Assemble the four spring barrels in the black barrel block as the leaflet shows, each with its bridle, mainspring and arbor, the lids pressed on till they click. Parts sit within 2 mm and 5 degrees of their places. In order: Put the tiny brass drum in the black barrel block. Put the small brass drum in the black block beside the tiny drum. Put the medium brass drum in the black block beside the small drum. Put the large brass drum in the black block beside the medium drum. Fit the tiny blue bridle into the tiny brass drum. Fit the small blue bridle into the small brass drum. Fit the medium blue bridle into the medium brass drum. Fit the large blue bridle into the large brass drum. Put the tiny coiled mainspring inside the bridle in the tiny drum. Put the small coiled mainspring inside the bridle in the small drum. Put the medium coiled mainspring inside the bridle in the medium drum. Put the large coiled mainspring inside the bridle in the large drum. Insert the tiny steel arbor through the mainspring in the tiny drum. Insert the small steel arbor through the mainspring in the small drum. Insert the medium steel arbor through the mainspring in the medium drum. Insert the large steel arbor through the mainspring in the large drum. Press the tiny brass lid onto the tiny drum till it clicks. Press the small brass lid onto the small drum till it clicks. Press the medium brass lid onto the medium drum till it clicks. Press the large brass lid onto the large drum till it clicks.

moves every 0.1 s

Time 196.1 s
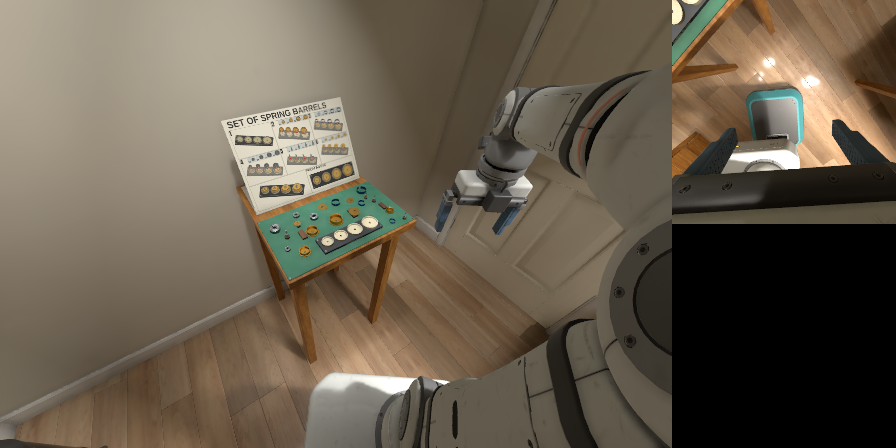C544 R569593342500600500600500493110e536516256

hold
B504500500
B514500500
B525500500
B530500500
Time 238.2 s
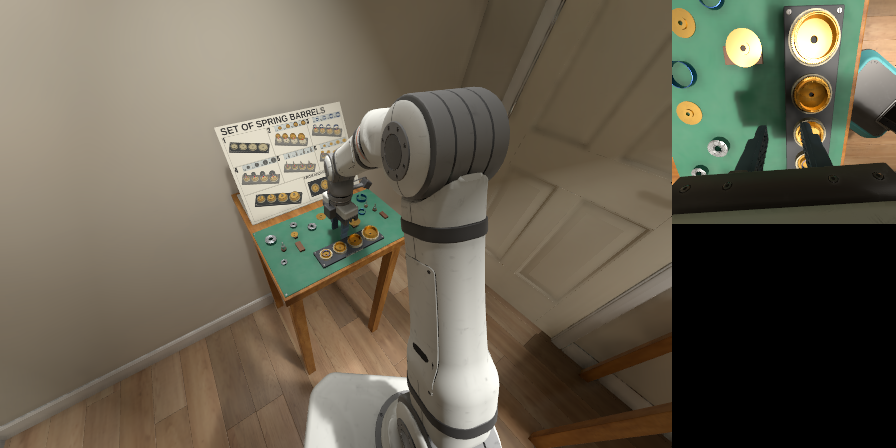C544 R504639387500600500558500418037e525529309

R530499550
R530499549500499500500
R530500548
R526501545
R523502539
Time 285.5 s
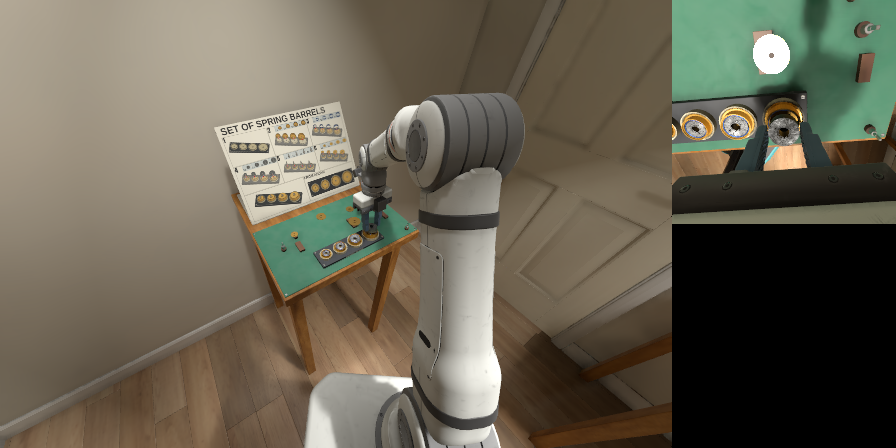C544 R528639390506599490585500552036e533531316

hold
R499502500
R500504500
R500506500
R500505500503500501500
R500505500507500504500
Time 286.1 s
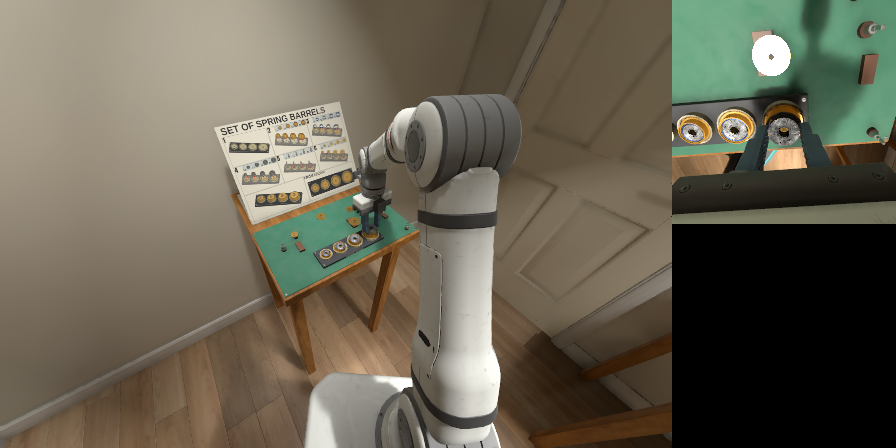C544 R528641390505600492585500552036e533532316

R501504499508500505500
R501503499506500504500
hold
hold
hold
R500499500500500500508
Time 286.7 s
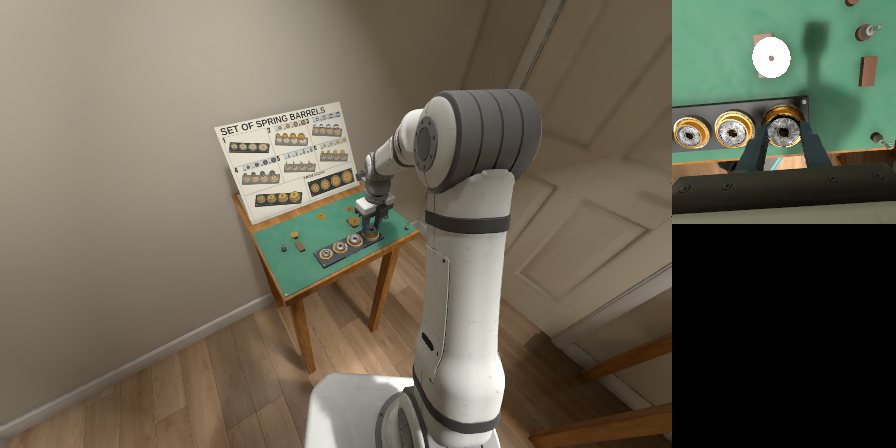C544 R528642390500600500585500552036e534530313

hold
hold
R500500500
hold
hold
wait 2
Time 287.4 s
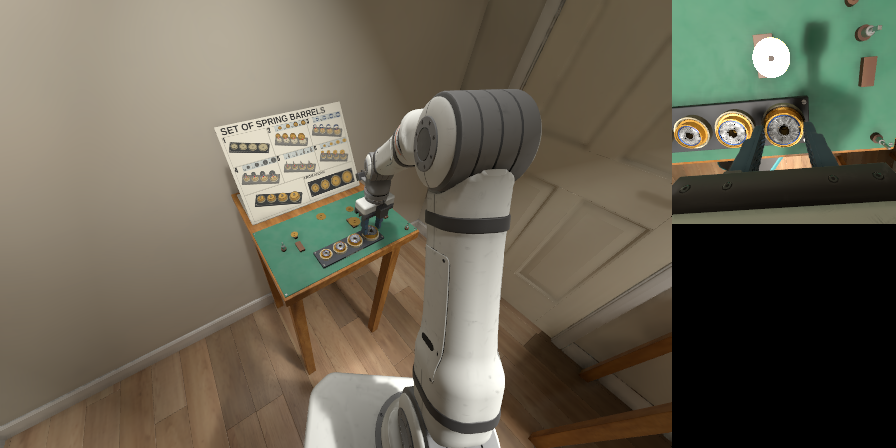C544 R528642390500600500585500552044e534530313

R500495503
R500491507
R500492517
R500495527500500500471
R500497538
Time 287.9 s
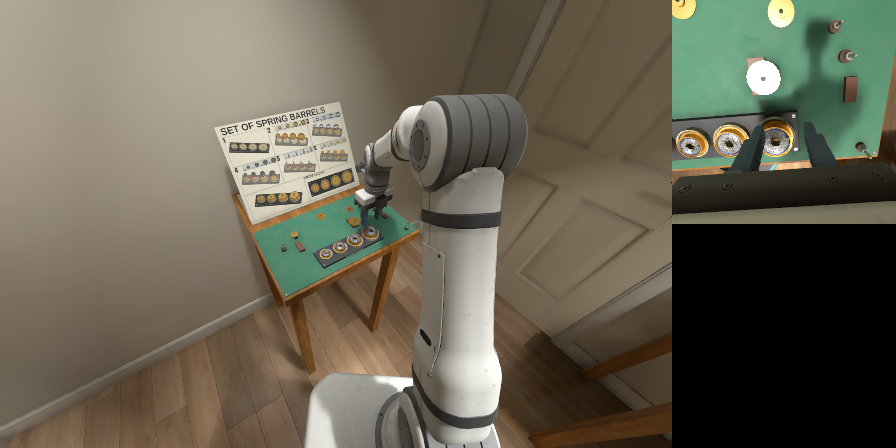C544 R528639398500600500585500552044e534532316

R500498543
R500499546
R500500546
R500501541
R500502535
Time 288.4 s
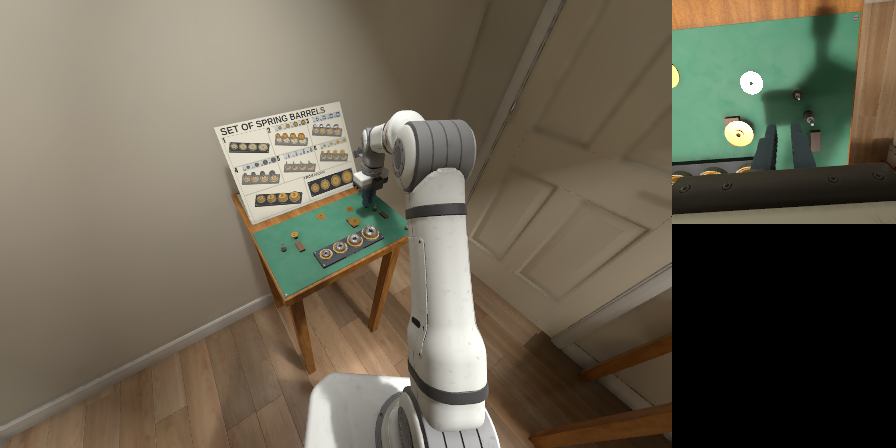C544 R528639420500600500585500552015e534544332

R500502527
R500502520
R500502512
R500502507
hold
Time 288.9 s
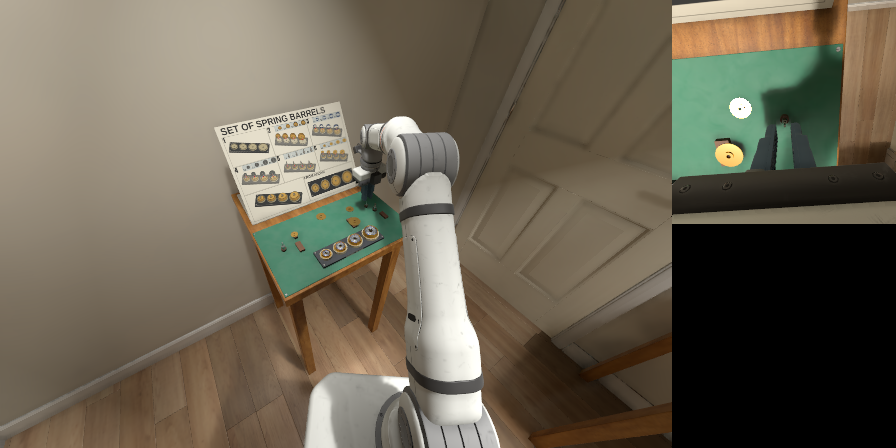C544 R528641428500600500585500552015e534552339

hold
hold
R499504501
R499509502
R499510502
R500508501
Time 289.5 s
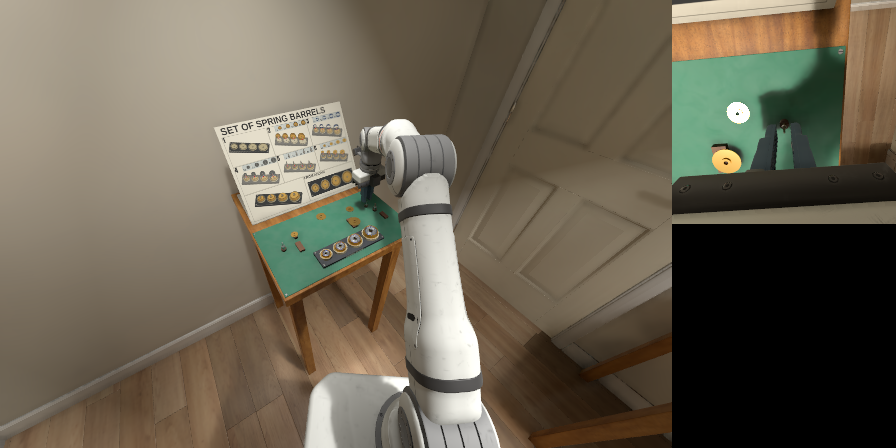C544 R528644429500600500585500552015e533553340

R500505500
R500503500
R500501499
R500500499500500500485
hold
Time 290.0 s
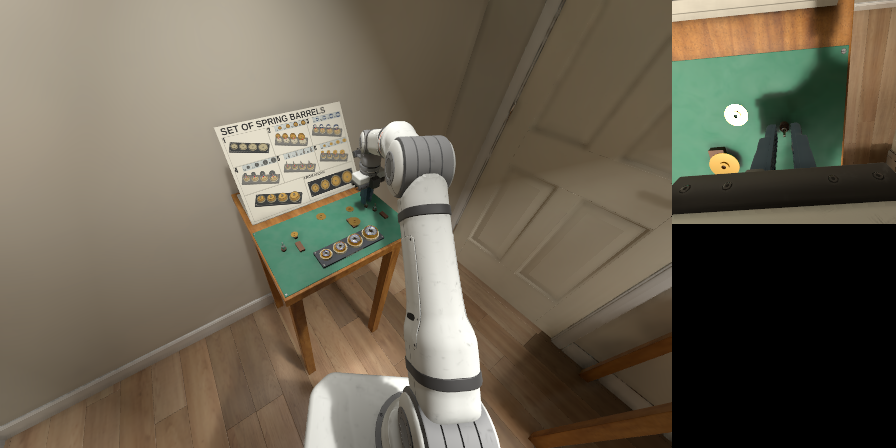C544 R528645429500600500585500552015e533554341

hold
R500500500
hold
hold
hold
hold
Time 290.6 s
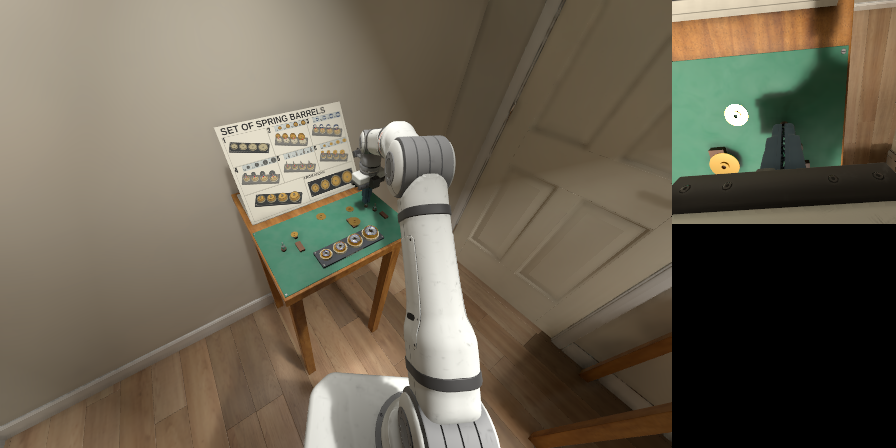C544 R528645429500600500585500552001e533554341

R499493499
R498487496
R492485486
R486488475
R479490465
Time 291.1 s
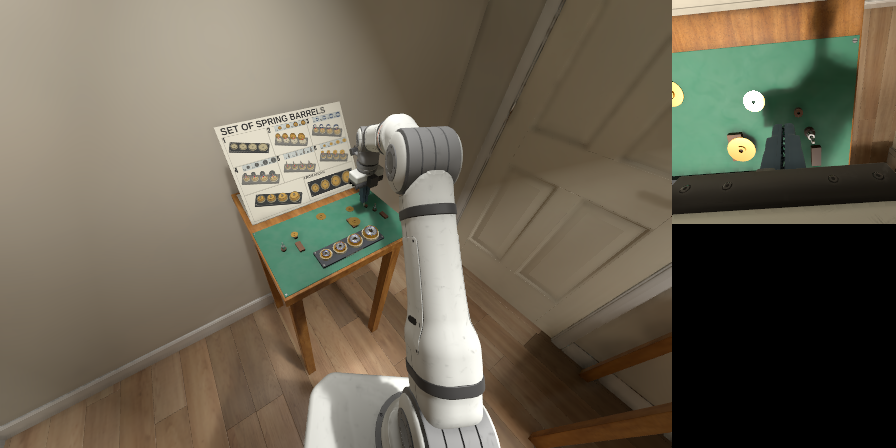C544 R524640422500600500585500552001e532548336

R475492459
R474494456
R474496456
R475497456
R475498456
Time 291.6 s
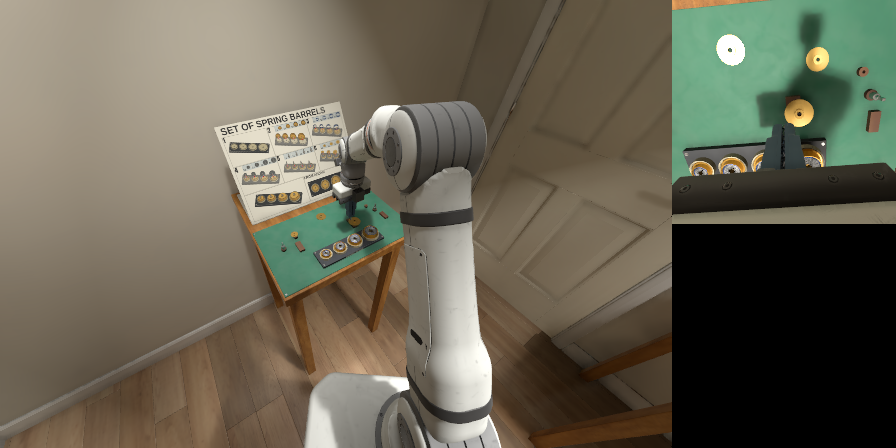C544 R510637400500600500585500552001e527535320

R474498455
R474499455
R474499456
R475500457
R477500462
